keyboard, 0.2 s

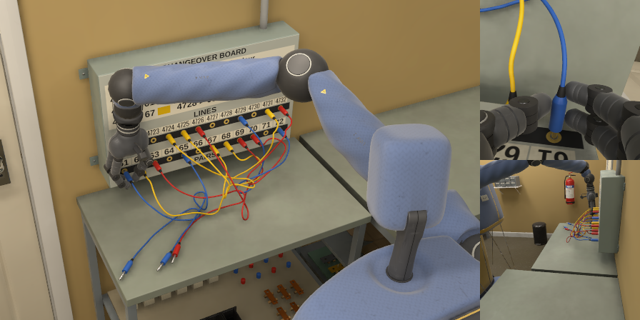R -273 1180 1484, -7 99 11, -85 0 -53, 12, tips 0 -20 177, 15 13 178, -15 16 178. Base. Camera 1312, 2 60 80, 100 -3 0

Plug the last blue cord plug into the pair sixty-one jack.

> x6 thumb 0 6 -2 index 0 -4 -2 middle 0 -6 -2
